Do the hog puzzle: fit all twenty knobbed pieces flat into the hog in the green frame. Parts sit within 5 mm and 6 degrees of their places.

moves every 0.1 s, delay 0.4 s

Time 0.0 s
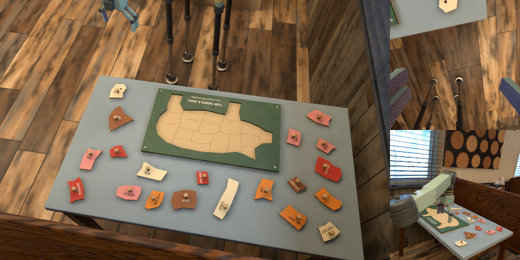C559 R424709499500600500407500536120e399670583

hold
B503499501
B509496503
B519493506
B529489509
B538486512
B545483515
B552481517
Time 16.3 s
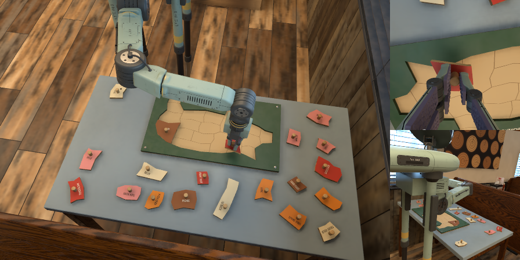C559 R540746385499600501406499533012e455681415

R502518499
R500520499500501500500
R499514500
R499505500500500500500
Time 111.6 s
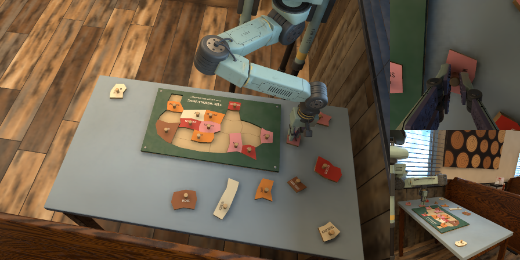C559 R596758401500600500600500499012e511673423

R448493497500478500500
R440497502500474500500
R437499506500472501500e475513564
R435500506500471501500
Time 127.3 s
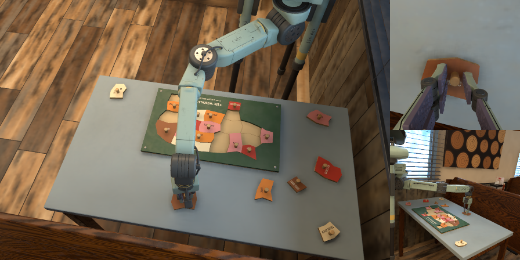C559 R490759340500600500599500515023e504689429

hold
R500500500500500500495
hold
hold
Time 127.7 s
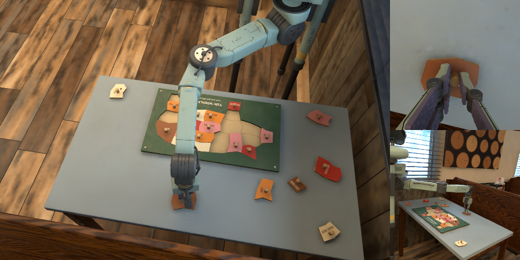C559 R490759340500600500599500515012e504690429

R500484501500499500500
R501470502500497500500
R504467507499492501500
R509478514500484500500
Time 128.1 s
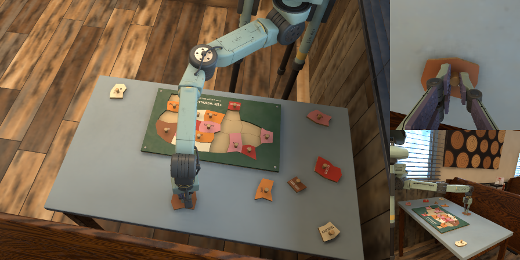C559 R490759340500600500599500515012e504690429

R513487521500475500500
R516493526501468499500
R518496532501462499500
R520499535501459499500
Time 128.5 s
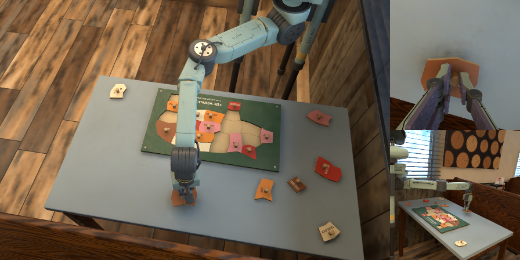C559 R492749342499600499597501524012e502683434

R521500536500458499500e487502534
R521500534501458499500e490503530
R521500535501457500500e491503531
R521501535501458500500
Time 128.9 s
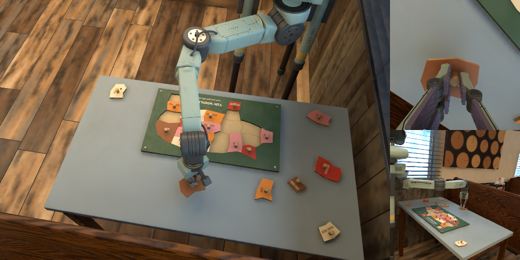C559 R499746354499600500574501567012e496681447

R521500536501458499500
R521500535501458499500
R521500536501457499500
R521501535501458499500
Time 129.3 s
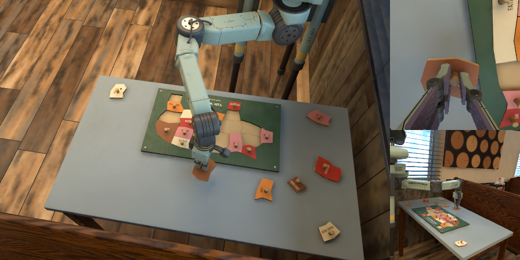C559 R506746367499600499530501595012e493682457

R521501535501458499500
R521500535501458500500
R521500536500458500500
R521500535501458499500
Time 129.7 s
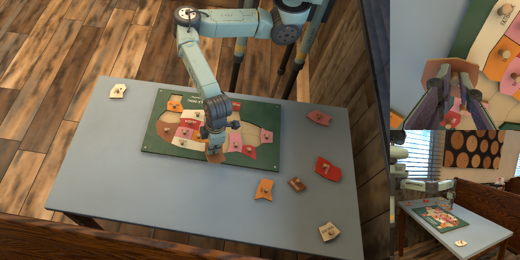C559 R516746384500600499463500593012e490682472

R520500533501460499500
R518500529501464500500
R515501524500471500500
R511502518501479500500
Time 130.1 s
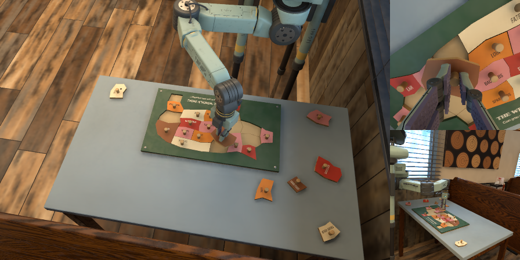C559 R525746399500600499416500554012e490683484

R506506511501487499500
R502512505500494499500
R501518501
R501520500500500500500
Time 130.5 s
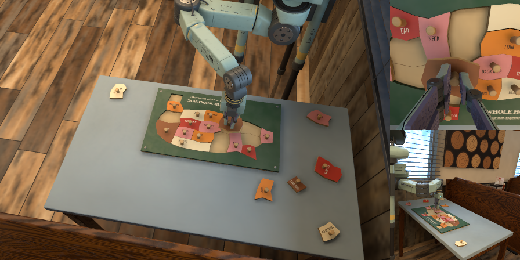C559 R532746409499600499401500513012e491684490

R500513500
hold
R500500500
hold
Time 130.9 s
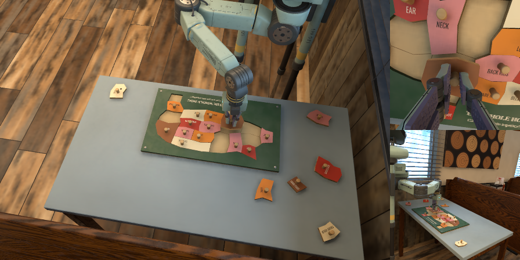C559 R534752412501600500400501500012e491688492

hold
R500500499503501499500
R500500499505502498500
R499501499504501499500
R500501500502500500500
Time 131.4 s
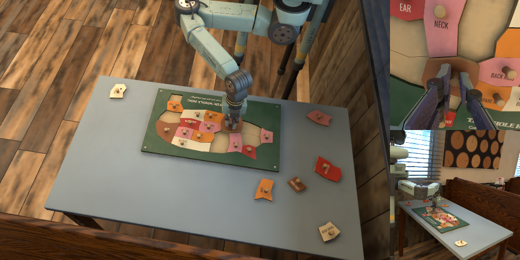C559 R533754412500600500400500501012e491688492

hold
R500500500
hold
hold
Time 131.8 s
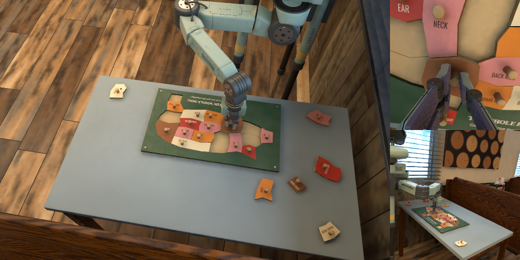C559 R533754412502600505400502502012e491688489

R500501500
R500504500
R500505500
R500505500e500507500
R500505500
R500505500
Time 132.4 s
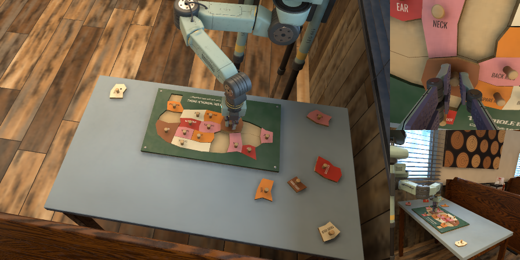C559 R533755412502600505400502502012e491688488

hold
R500501500
hold
hold
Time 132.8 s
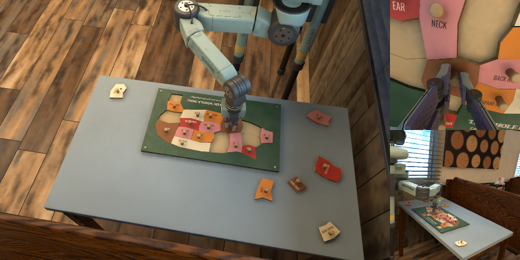C559 R533757412502600505400502502012e490690488

hold
hold
hold
R500501500
hold
hold
R500501500500500500510
R500501500500500500509
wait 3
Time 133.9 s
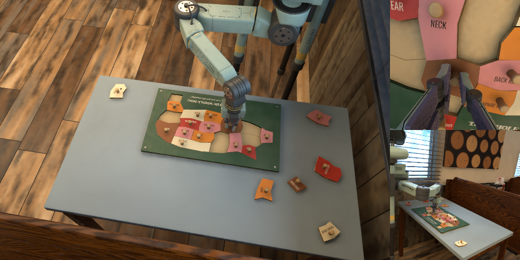C559 R533758412502600505400502502012e490691488

hold
R501486500500500500507
R503474498
R509476489
R516487479
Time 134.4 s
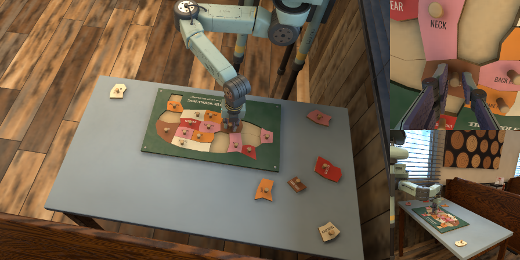C559 R533758412502600505400502502021e490691488

R525494467
R532496457
R538499450499500501500
R540500448
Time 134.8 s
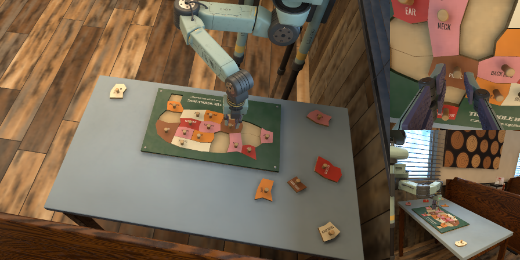C559 R535750410502600505400502502028e490687486

R541500447
R541500447498500500500
R541500446
R542500445
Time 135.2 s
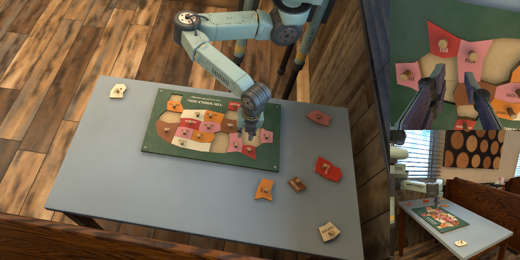C559 R550748390501600505400501502028e494685453

R541500445
R542500445498500500500
R541500445
R541500445
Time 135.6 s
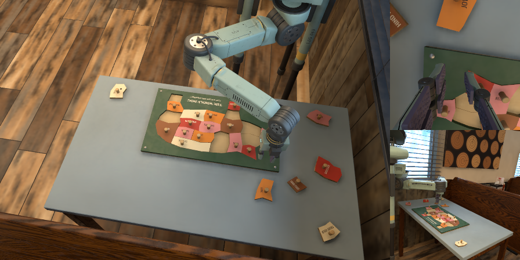C559 R567748368501600504400501502028e506685427

R541500445498499500500
R540501446497499500500
R538502448
R536503451
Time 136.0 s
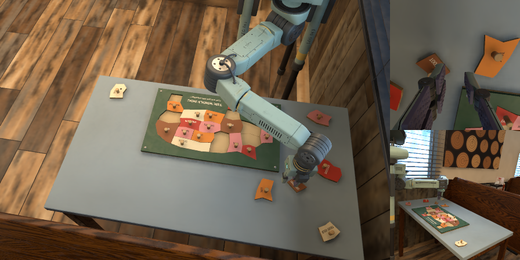C559 R585748344501600504400501502028e526685406

R531505458498500501500
R525507466
R516507476497500500500
R509506484497500500500
